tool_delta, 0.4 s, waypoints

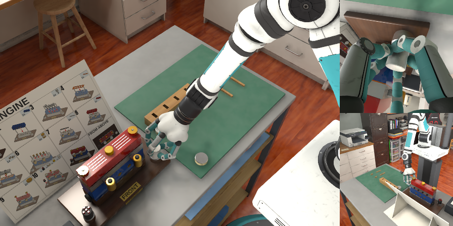R -35 882 565, -51 84 -17, -5 -22 -97, 31, tips 0 -20 145, 14 -18 143, 18 16 144, -13 22 147, -20 -8 146. Base. Camera 951, 1 78 63, 100 -1 0

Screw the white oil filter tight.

R501500500500500501485t500507497i496525494m480496493r503476488l520503489 B500500500
